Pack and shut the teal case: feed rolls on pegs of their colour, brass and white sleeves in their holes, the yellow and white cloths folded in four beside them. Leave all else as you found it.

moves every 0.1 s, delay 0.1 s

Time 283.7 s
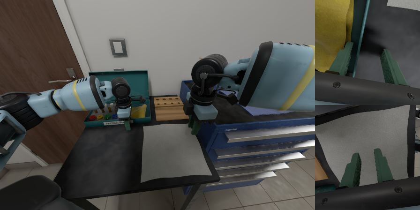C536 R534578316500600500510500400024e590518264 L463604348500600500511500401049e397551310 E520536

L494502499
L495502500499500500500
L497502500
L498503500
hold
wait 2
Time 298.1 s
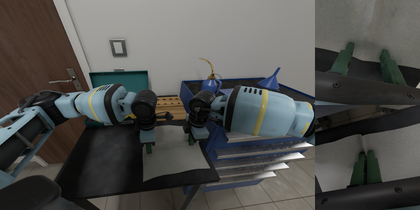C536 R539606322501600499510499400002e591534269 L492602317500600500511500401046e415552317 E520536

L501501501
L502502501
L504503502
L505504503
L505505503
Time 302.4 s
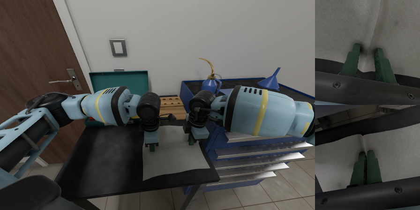C536 R539606322501600499510499400002e591534269 L495605319500600500510500401023e418554318 E520536

L500504499499500500497
L500503499
L500503499499500500497
L500504499
L500504499499500500497
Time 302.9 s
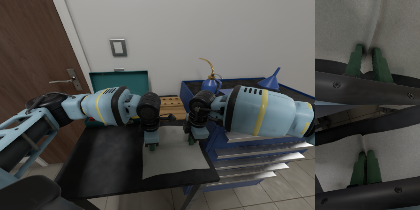C536 R539606322501600499510499400002e591534269 L495605319500600500510500401019e418554318 E520536

hold
L500503499499500500497
hold
L500504499499500500497
hold
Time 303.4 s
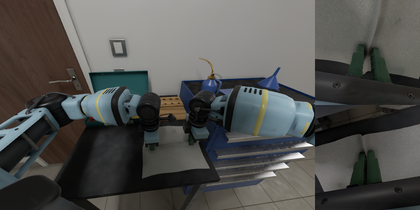C536 R539606322501600499510499400002e591534269 L495605319500600500510500401011e418554318 E520536

L500504499499500500497
hold
L500503499499500500497
hold
hold
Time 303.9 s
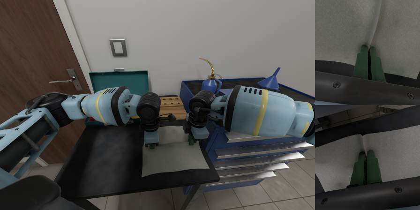C536 R539606322501600499510499400002e591534269 L495605319500600500511500401002e418554318 E520536

L500504499
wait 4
L500503499
hold
hold
L500504499
hold
hold
hold
L500503499
hold
hold
L500504499
hold
hold
hold
L500503499
hold
hold
L500504499
hold
hold
R500502501500500500504 L500502500500500500497
R500499501 L500500500
R500494501 L500495500
R500489501 L499489500499500500504
R500486500 L499485501
R500484501 L500484501
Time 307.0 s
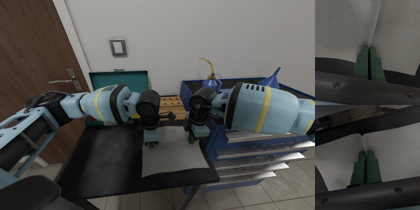C536 R539603322501600499510499400002e591533268 L495602318500600500511500401002e418553318 E520536

R500483502 L500484501
R500483501 L500484501
R500484501 L500483501
R500483502 L500483502
R500483503 L500484503
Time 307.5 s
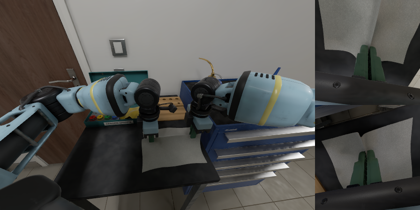C536 R539594323501600499510499400002e591529267 L495593319500600500511500401002e418549318 E520536

R500484504 L500484504
R499485505 L499484506
R499485507 L499485507
R499486509 L499486509
R499487510 L499487510e502491500
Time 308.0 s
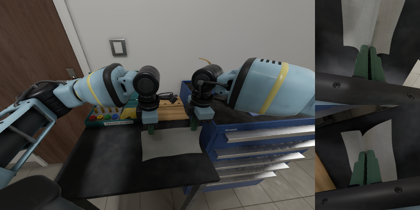C536 R539585326501600499510499400002e588526268 L495584322500600500511500401002e419545318 E520536

R499488511 L499488511e502491500
R499488512 L499488512e502493500
R499488512 L499488512501500500500e502494500
R499488512 L499488512e502494500
R498490511e487495503 L499490511e501492499
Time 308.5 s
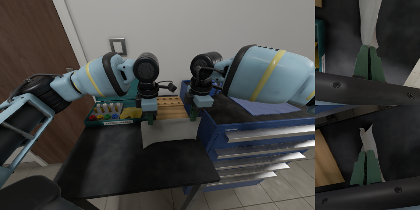C536 R538578332500600499510499400002e583524269 L494577328500600500511500401002e419540318 E520536

R499491509 L499491510e501489499
R499494507 L499494507e499488499
R500498504 L499498504e499493499
Le499496500
hold
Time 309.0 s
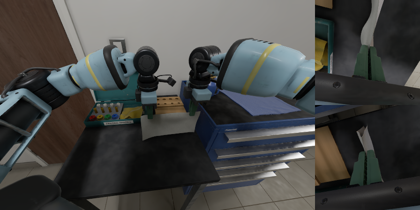C536 R537575336500600499510499400002e577523271 L494574332500600500511500401002e419536318 E520536

R500501500 L500500500
hold
hold
R500501499 L500501498
R500502497 L501502496
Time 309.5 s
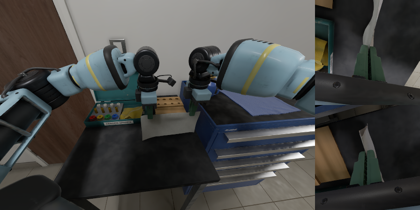C536 R537575336501600499510499400002e577523271 L494574332500600500511500401002e419536318 E520536

R501505493 L501505493
R501507490 L501507490
R502509487 L501509488
R502510486 L502511486499500500500
R501511486 L502511486
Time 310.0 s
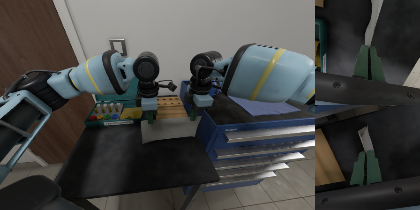C536 R538579331501600499510499400002e582523269 L494578327500600500511500401002e419538318 E520536

R501511485 L501511486
R502511485 L501511486
R502511486 L502512486
R502511487 L502511486
R501512487 L501511486
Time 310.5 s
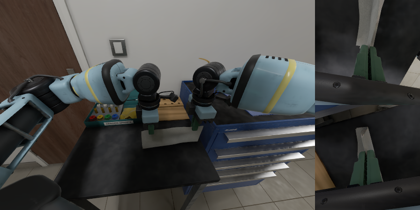C536 R539585322501600499510499400002e590524266 L495584319500600500511500401002e419541318 E520536

R501512486 L501512486
R501511486 L501512487e499501500
R502512487 L501512487e501501500
R502512487 L501512487
R501513487 L501513487
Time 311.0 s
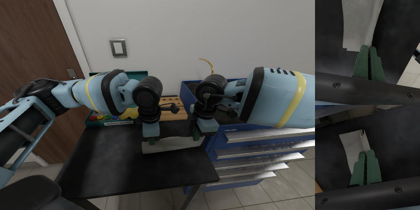C536 R540592315501600499510499400002e596526264 L496592312500600500511500401002e419544318 E520536

R501513488 L501513488
R501513488500499500500 L501513488
R501513488 L502513487
R502513487 L502512487
R502513487 L501512488
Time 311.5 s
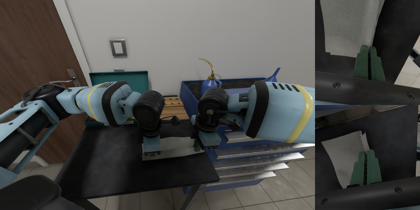C536 R540599309501600499510499401002e599528263 L497598306500600500510500401002e420547319 E520536

R501511488 L501511489
R501509490e504500497 L501509490
R501506493 L500507493
R500504496 L500504495
hold
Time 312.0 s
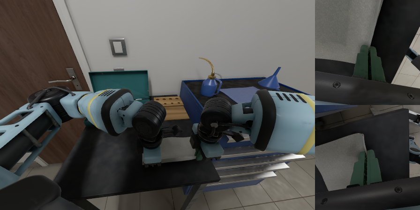C536 R541602303500600499510499401002e602529261 L497602300500600500511500401002e422549319 E520536

hold
hold
R500500500500500500522 L500501500500500500522
hold
hold
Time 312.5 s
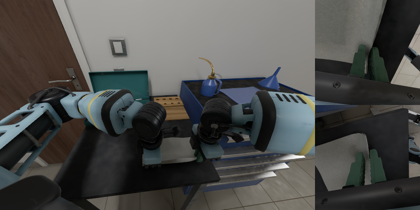C536 R541603303501600499510499401018e602529261 L497602300500600500511500401017e422550319 E520536

hold
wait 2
R501500498 L500500498
R501500495 L500500495
R501500490 L501500490e505496500
R501499486 L501498487
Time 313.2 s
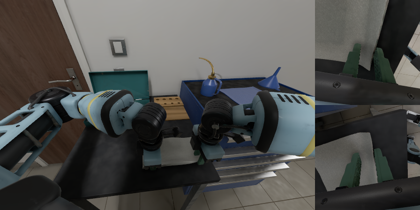C536 R541603302501600499510499401024e602529260 L497602299500600500510500401024e422550319 E520536

R502493487 L500492488
R503486491 L498487490
R504480495 L496483495500499500500
R505480498 L494482499500497500500
R508481500 L492485501499493500500
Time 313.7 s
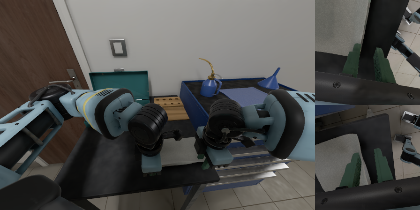C536 R542598297501600499510499401024e606526257 L497598294500600500511500401024e423547319 E520536

R511481500 L490488502499488501500
R512482500 L488490503500486501500
R512482500 L488490503500486500500
R510484501 L489491503500487500500
R509486501 L491492502500488500500
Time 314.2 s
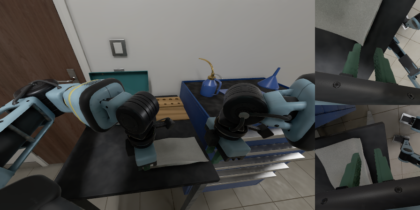C536 R548587297500600499510499401024e610521252 L491590295500600500534500406024e416543318 E520536

R506490500 L494495502500492500500
R504494500 L496497501500495500500
R502498500
hold
R500500500 L500500501
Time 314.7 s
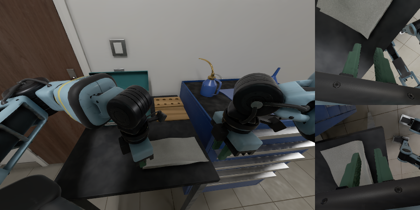C536 R551583297500600499510499401024e611520250 L488588296500600500544500410024e414542317 E520536

hold
L500500500500500500526
L500500500500499500500
L500501501500497500500
L500502503500493500500
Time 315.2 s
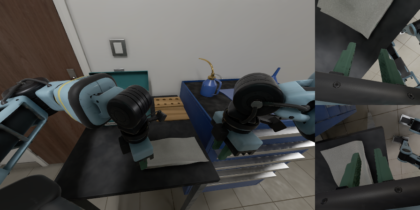C536 R551583297500600499510499401024e611520250 L488588296500600500546500411050e414542317 E520536

L500502504500490500500
L501502505500487500500
L501503505499486500500e499497499
L501504506499486500500
L501503506500485500500
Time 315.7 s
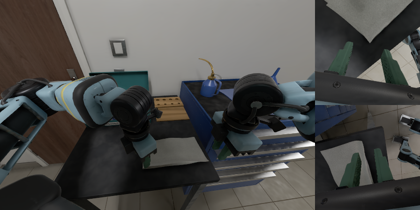C536 R551584297500600499510499401024e611521251 L488590298500600499563499422050e413542317 E520536

L501503506500485500500
L501503506500485499500
L500503505500486499500
L500503506500486500500
L501503506500485500500
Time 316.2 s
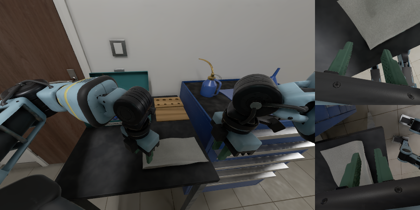C536 R551584297500600499510499401024e611521251 L489592301501600500582499442050e412543316 E520536

L501503506500485500500
L501503506500485500500
L501503506500486499500
L501503506500486499500
L500503506499485500500
